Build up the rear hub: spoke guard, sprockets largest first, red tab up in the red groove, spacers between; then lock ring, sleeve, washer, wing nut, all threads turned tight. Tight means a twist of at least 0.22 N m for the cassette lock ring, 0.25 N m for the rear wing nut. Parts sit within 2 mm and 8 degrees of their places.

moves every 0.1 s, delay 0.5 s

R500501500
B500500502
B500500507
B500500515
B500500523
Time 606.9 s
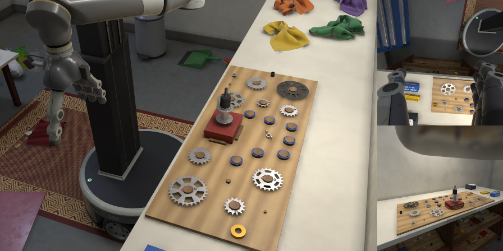C540 R423661453500600500532500595152t500408676i530590678m500590678r470590678e496605519

B500500530
R501501500 B500500537
B500500543
R501501501 B500500549
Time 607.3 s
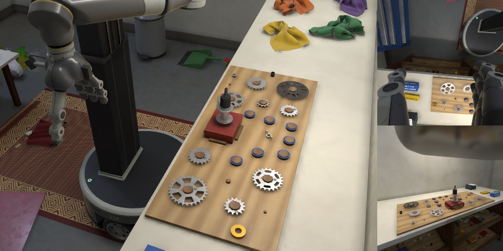C540 R427661453500600500530500595152t500408676i530590678m500590678r470590678e498605520

B500500555
B500500560
R501500500 B500500565
B500500569
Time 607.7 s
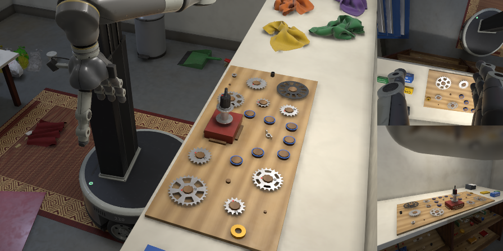C540 R444661453500600500519500598152t500408676i530590678m500590678r470590678e507605528

B500500573
B500500576
B500500579
B500500581
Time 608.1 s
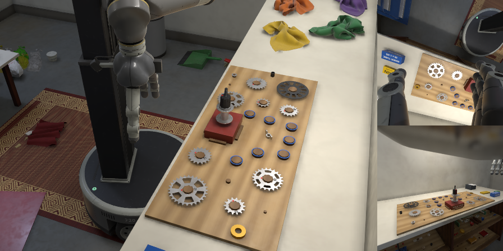C540 R473661458500600500501500600152t500408676i530590678m500590678r470590678e521605543

B500500582
B500500582
B500500582
B500500581
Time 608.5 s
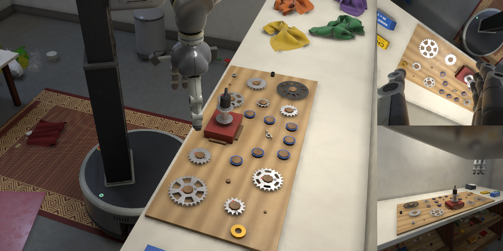C540 R507661471500600500478500597152t500408676i530590678m500590678r470590678e534605565

B500500580
B500500578
B500500575
B500500571
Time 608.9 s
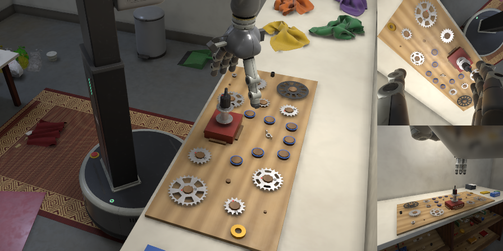C540 R539661494500600500454500589152t500408676i530590678m500590678r470590678e541605592

B500500567
B500500562
B500500557
B500500552
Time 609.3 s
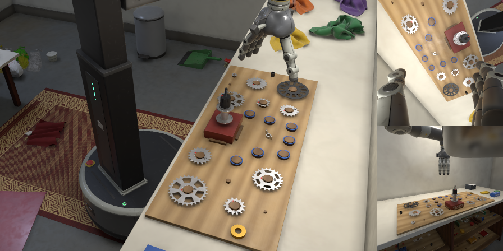C540 R563661522500600500434500575152t500408676i530590678m500590678r470590678e542605618

B500500546
R499501499 B500500539
B500500532
B500500525
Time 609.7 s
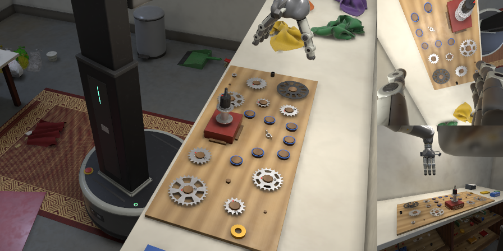C540 R577661549500600500421500561152t500408676i530590678m500590678r470590678e538605639

B500500519
R500501499 B500500511
B499500504
B492500500
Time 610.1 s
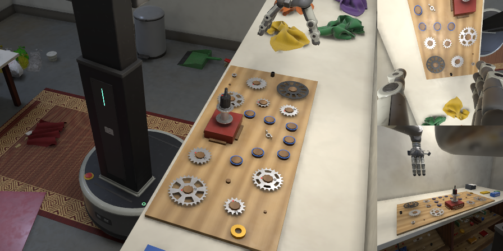C540 R583661567500600500414500551152t500408676i530590678m500590678r470590678e533605652

B480500500
B468500500
B457500500
B448500500
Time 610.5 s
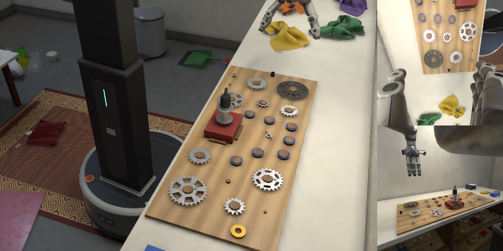C540 R585661573500600500412500547152t500408676i530590678m500590678r470590678e531605655

B442500501
R499501499 B439500501
B438500500
B441500500
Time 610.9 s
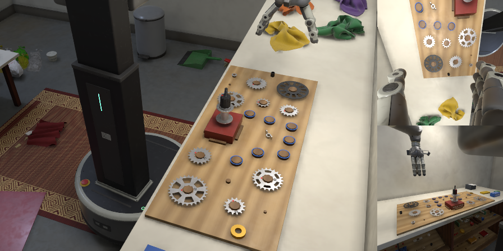C540 R578661561500600500412500547152t500408676i530590678m500590678r470590678e525605644

B447500501
B455500501
B465500500
B477500500
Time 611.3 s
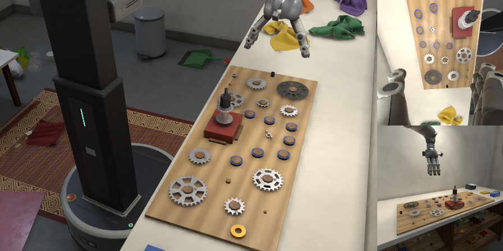C540 R565661536500600500412500547152t500408676i530590678m500590678r470590678e513605620

B490500500
B499500495
B501500485
B500500474
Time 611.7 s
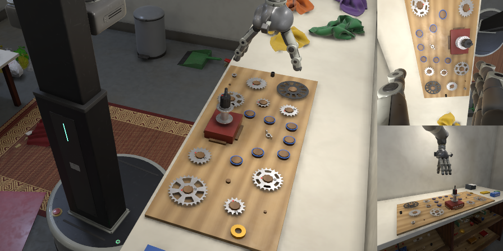C540 R556661519500600500412500547152t500408676i530590678m500590678r470590678e503606603

R500501498 B500500463
B501500453
B501500446
R500501501 B501500439
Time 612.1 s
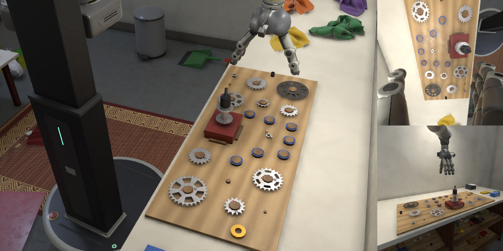C540 R555661515500600500413500548152t500408676i530590678m500590678r470590678e503606599

B500500431
B500500426
B500500423
R501501501 B500500423
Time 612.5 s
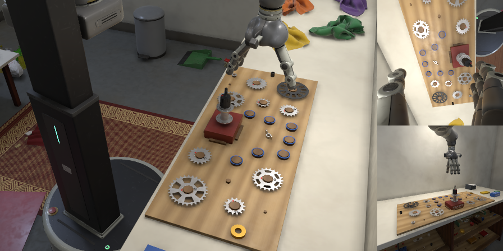C540 R548661494500600500420500560152t500408676i530590678m500590678r470590678e508606585

B499500423
B499500426
B500500430
B500500435
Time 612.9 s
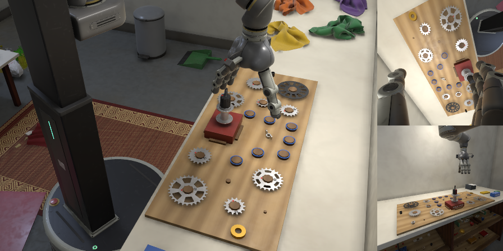C540 R531661464500600500435500576152t500408676i530590678m500590678r470590678e513605561

B500500441
B500500451
R501501501 B501500459
B501500469
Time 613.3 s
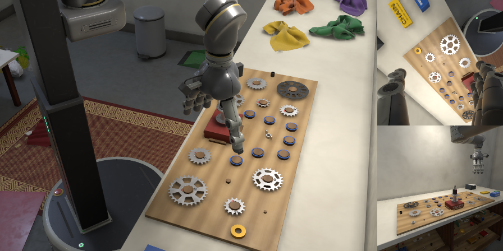C540 R507661437500600500454500589152t500408676i530590678m500590678r470590678e512605536

R499496510 B500500481
B499500493
R504502501
hold
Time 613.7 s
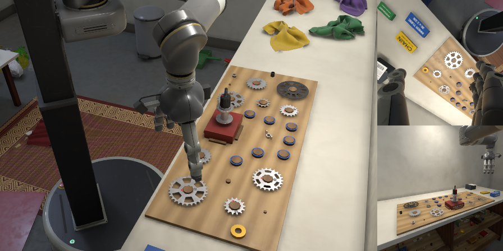C540 R489662420500600501469499595152t500408676i530590678m500590678r470590678e508605520

hold
hold
hold
hold
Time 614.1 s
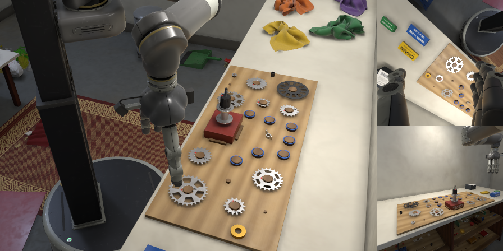C540 R484661419500600500472500596152t500408676i530590678m500590678r470590678e507605517

R500501501
hold
hold
R504489506500493500500t500503500i500497500m500497500r500497500
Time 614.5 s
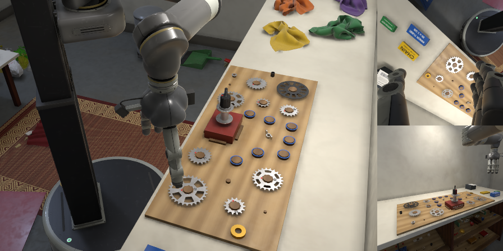C540 R484661419500600500472500596152t500408676i530590678m500590678r470590678e507605518

R508479512500486500500t500511500i500489500m500489500r500489500
R515482522500484500500t500511500i500488500m500488500r500488500
R522492532500485500500t500510499i500489499m500489499r500489499
R528502539500485501500t500508499i500490499m500490499r500490499
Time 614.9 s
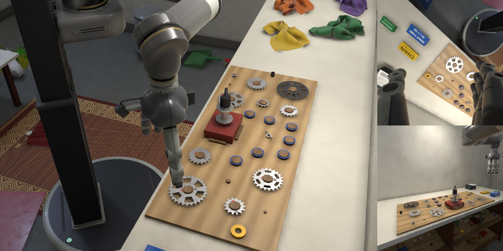C540 R484661419500600500472500596152t500408676i530590678m500590678r470590678e507605518

R531509543500484501500t500507500i500489500m500489500r500489500e509503533
R532513544500484501500t500506500i500488500m500488500r500488500e508508536
R532515544500484500500t500507500i500488500m500488500r500488500e506507535
R531515544501484500500t500508500i500495500m500495500r500495500
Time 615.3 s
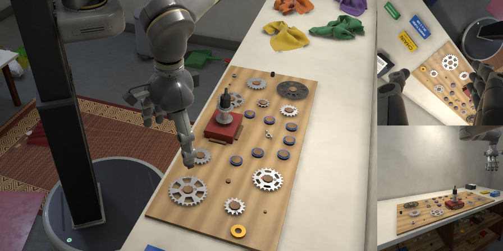C540 R490654428501600500451501587135t500419676i530578678m500578678r470578678e511597527

R531515544501485500500t500508499i500495500m500495500r500495500
R531515544501485501500t500509499
R531516544500484501500t500498500i500498500m500498500r500498500
R532515543500484500500t500501500i500496500m500496500r500496500e497508531
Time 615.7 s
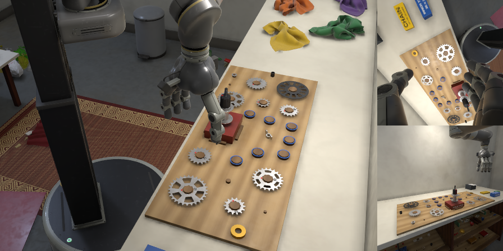C540 R504659447500600499431501573114t500426676i530564678m500564678r470564678e515599548

R532515544501484500500t500504500i500499500m500499500r500499500e496507528
R531515543501484500500t500505500i500498500m500498500r500498500
R530515542500485500500t500505500i500501500m500501500r500501500
R530516541500485500500t500503500
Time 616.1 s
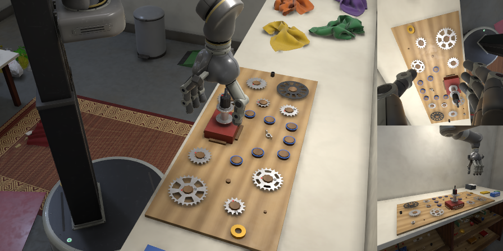C540 R517665466500600499416500554102t500434676i530560678m500560678r470560678e515602568

R530516540501484500500e491509526
R530516539501484500500
R531516541501484499500
R531515545500484499500
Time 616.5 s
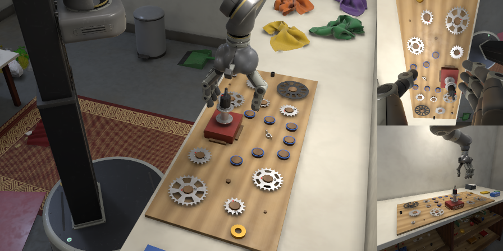C540 R531671485500600499405500532098t500436676i530558678m500558678r470558678e512606583

R531514545500485500500
R531515543500485500500e489508520
R531515541500484499500e489511518
R530515543501484499500e491509514
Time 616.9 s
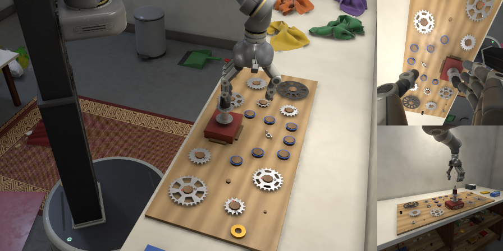C540 R545678503500600500400500507097t500438676i530559678m500559678r470559678e507610595

R530515544501484499500e492507512
R531515543500484500500e493506510
R531515542500485500500e494508507
R531515543500484499500
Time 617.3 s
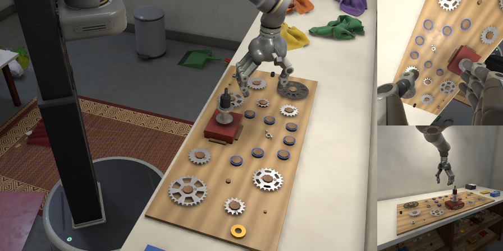C540 R559684522500600499401500483097t500438676i530559678m500559678r470559678e503614604

R530515542500484499500
R530515542501485499500
R531516542501485499500e500508496
R530518541500484499500
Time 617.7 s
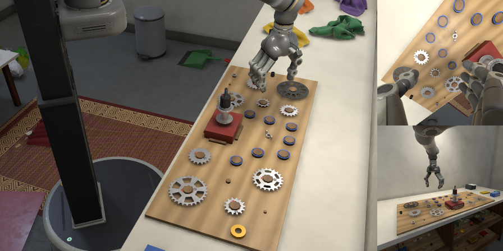C540 R572691542499600500409499460097t500438676i530559678m500559678r470559678e500617608

R528522540500484499500
R525527534501484499500
R520531526501485499500
R512531515501490498500
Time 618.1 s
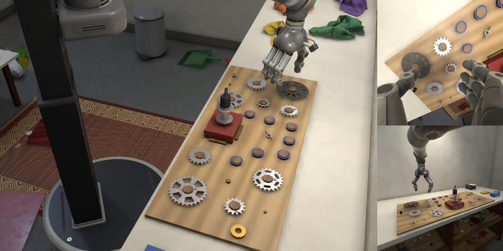C540 R586697561499600500421499439097t500438676i530559678m500559678r470559678e500620607

R505526507501495498500e500513493
R502515502
hold
hold
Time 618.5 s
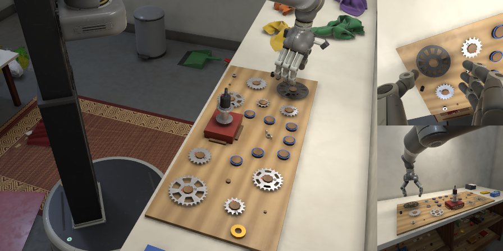C540 R597708576498600499439498421097t500438676i530559678m500559678r470559678e503624599

R500501499
hold
R500501500500499500500
R500506500
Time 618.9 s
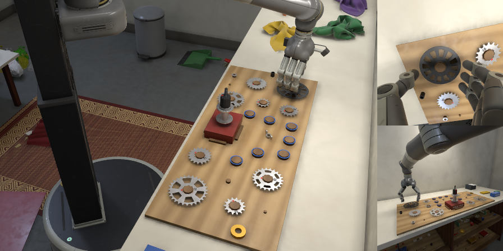C540 R598715578500600500442500418097t500438676i530559678m500559678r470559678e503628597

R500515500
R500519499
R500517499
R500512500
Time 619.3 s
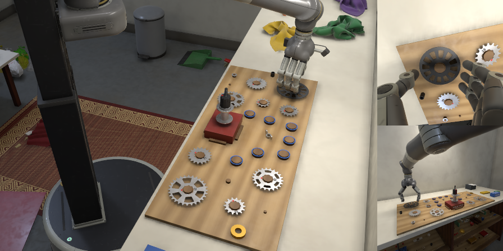C540 R598715578500600500443500418097t500438676i530559678m500559678r470559678e503628597

R500508501
R500505500
R500503500
hold
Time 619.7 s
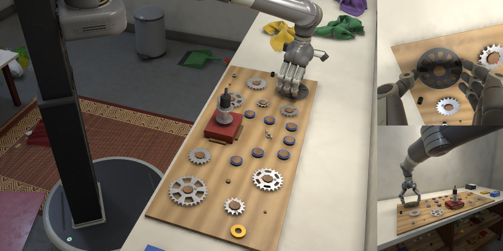C540 R598722577500600500443500418097t500438676i530559678m500559678r470559678e504630594

hold
Rt500504500i500496500m500496500r500496500
Rt500512500i500488500m500488500r500488500
R500503500i500488500r500488500
Rt500510500i500495500m500495500r500495500
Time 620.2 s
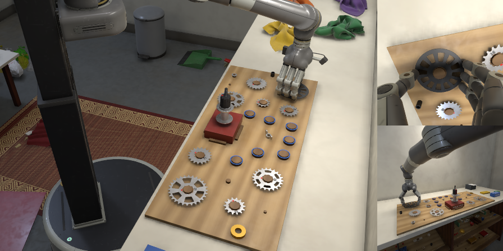C540 R598724578500600500443500418097t500438676i530559678m500559678r470559678e504631593

Rt500496500i500495500m500501500
Rt500503500i500498500m500497500r500497500
R500503500t500509500i500494500m500493500r500494500
Rt500515499i500492499m500491500r500491499
hold
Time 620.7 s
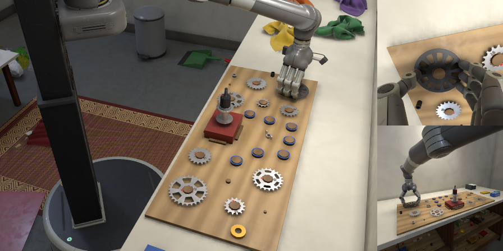C540 R598724577500600500443500418088t500443676i530549678m500555678r470551678e504631593

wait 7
R500502500
R500501500
R500499501
R500495501
R499491500
R493485495e494496515
R486480489
R477477481
R470476476
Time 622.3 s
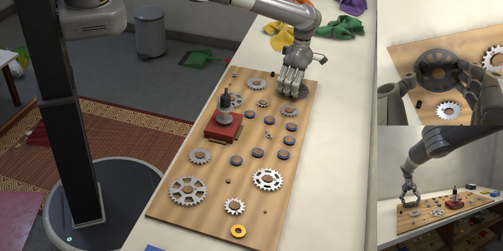C540 R598723577500600500443500418087t500443676i530549678m500554678r470550678e504630594

R467476473e487489525
R465476473
R465477472
R465478472
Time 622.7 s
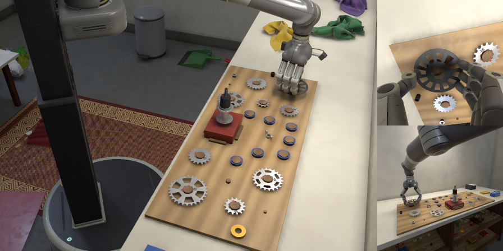C540 R594715574501600500443501418087t500443676i530549678m500554678r470550678e500627604

R465478471e496482510
R465478471e497484507
R465478472e499481505
R465477472e500477504
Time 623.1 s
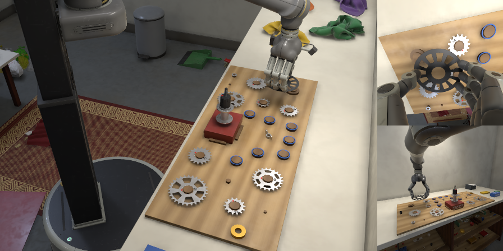C540 R579704562502600500443501418087t500443676i530549678m500554678r470550678e494621614

R464478471e502479500
R465477471
R466478471
R465479472
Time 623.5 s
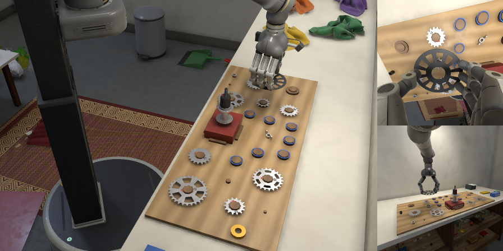C540 R564694549501600500443501418087t500443676i530549678m500554678r470550678e493613619

R465481472
R466485472e506482491
R472495476e507493490
R478505481
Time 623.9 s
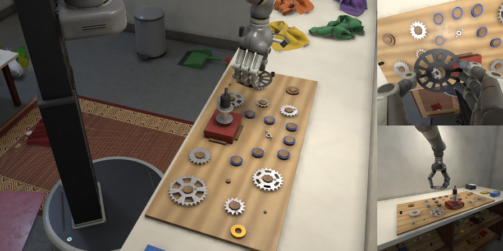C540 R548683537501600500443501418087t500443676i530549678m500554678r470550678e493603619

R485517487
R490526492
R495527497
R499522500
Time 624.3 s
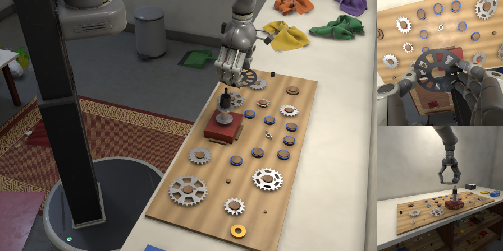C540 R533675525501600500443501418087t500443676i530549678m500554678r470550678e496596615

R500513500
hold
hold
hold
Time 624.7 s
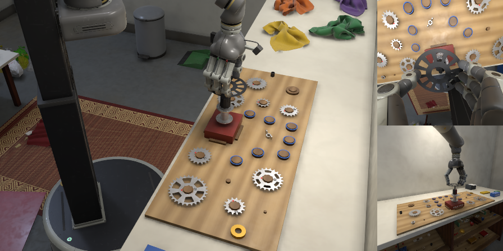C540 R527683519500600500443500418087t500443676i530548678m500554678r470550678e498601613

R500502501
R501504501
R501505500
R500505500
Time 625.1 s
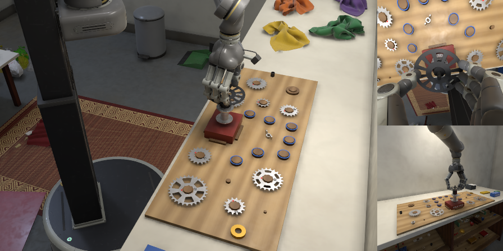C540 R527688519500600500443500418087t500443676i530548678m500554678r470550678e498603612

R500505500
R500506501
Re499508501
hold
hold
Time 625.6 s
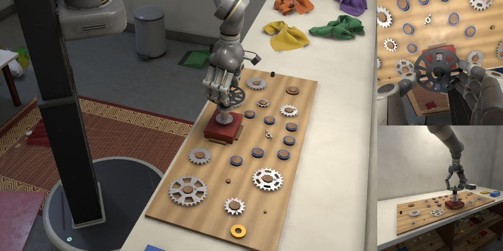C540 R527689519500600500443500418087t500443676i530548678m500554678r470550678e498604612

R500500501
R500496501
R500495500
hold
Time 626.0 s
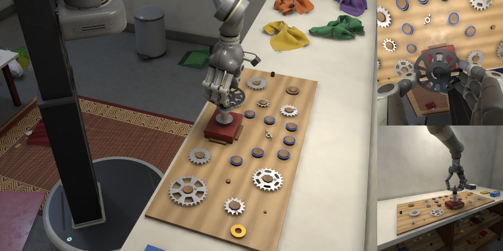C540 R527690519500600500443500418087t500443676i530548678m500554678r470550678e498606613

hold
hold
hold
hold
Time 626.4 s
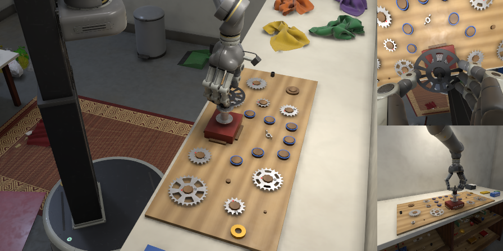C540 R527688519500600500443500418087t500443676i530548678m500554678r470550678e498604613

R500502501
hold
hold
hold
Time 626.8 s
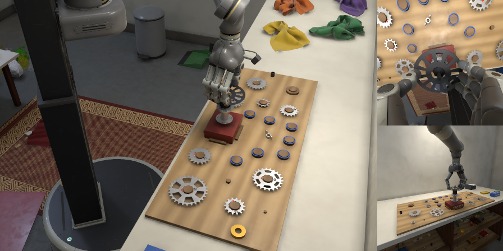C540 R527688519500600500443500418087t500443676i530548678m500554678r470550678e498604613

R500502500
R500503500
R500504500
R500505500
R500506500
R500506500
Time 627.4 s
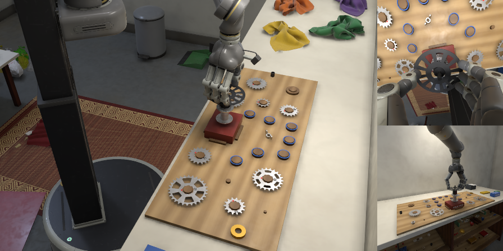C540 R527688519500600500443500418087t500443676i530548678m500554678r470550678e498605613

hold
hold
R500501501
R500497501
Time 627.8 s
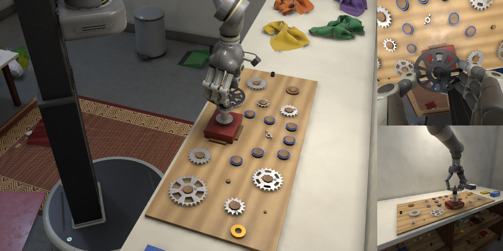C540 R527690519500600500443500418087t500443676i530548678m500554678r470550678e498605612

R500496500
hold
hold
hold
R500501501
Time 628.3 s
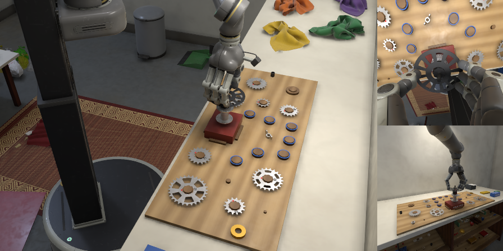C540 R527689519500600500443500418087t500443676i530548678m500554678r470550678e498605613

R499502501
R500504501
R500505501
R500506501
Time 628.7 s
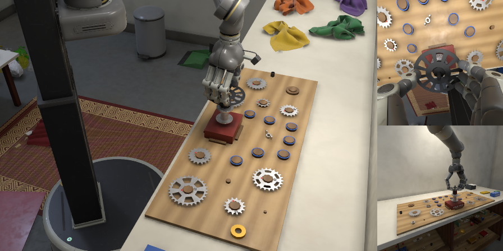C540 R527688519500600500443500418087t500443676i530548678m500554678r470550678e498604612

R500506500
R500506500
R500506500500501500500
hold
